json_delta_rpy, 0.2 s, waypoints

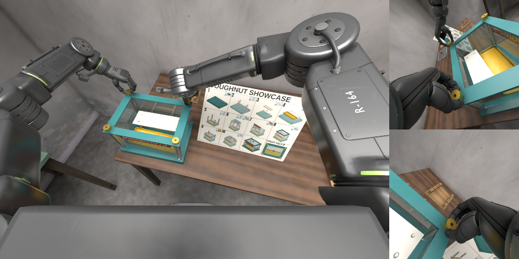R 546 31 211, 0 0 -100, 98 -19 0, 18, tips 13 23 104, 20 55 105, 5 54 105, -8 35 47, -18 35 42. L 601 295 210, 0 -1 -100, -8 100 -1, 17, tips 14 -23 104, 20 -52 105, 5 -54 105, -9 -36 47, -18 -35 43. Base. Head 0 58. Camera 123 2 669, 52 0 -85, 0 -100 0

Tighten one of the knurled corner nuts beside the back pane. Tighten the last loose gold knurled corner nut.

{"right": {"position": {"x": 0.2, "y": 0.2, "z": 0.3}, "rotation": {"roll": 0.4, "pitch": 0.1, "yaw": 1.0}, "grip": 0.04, "thumb": {"thumb_x": 1.0, "thumb_y": 8.0, "thumb_z": -2.0}, "index": {"index_x": -1.0, "index_y": -5.0, "index_z": -1.0}, "middle": {"middle_x": 0.0, "middle_y": -4.0, "middle_z": -1.0}, "ring": {"ring_x": -0.1, "ring_y": 0.2, "ring_z": -0.1}, "little": {"little_x": 0.3, "little_y": 0.1, "little_z": -0.2}}, "left": {"position": {"x": 0.6, "y": -0.7, "z": -0.1}, "rotation": {"roll": 0.4, "pitch": 0.1, "yaw": 1.0}, "grip": 0.03, "thumb": {"thumb_x": -2.0, "thumb_y": -8.0, "thumb_z": -2.0}, "index": {"index_x": -1.0, "index_y": 3.0, "index_z": -1.0}, "middle": {"middle_x": 0.0, "middle_y": 3.0, "middle_z": -1.0}, "ring": {"ring_x": -0.4, "ring_y": -0.4, "ring_z": -0.1}, "little": {"little_x": 0.5, "little_y": 0.7, "little_z": 0.6}}, "base": {"forward": 0.1, "left": -0.1, "turn_left": 0.0}}
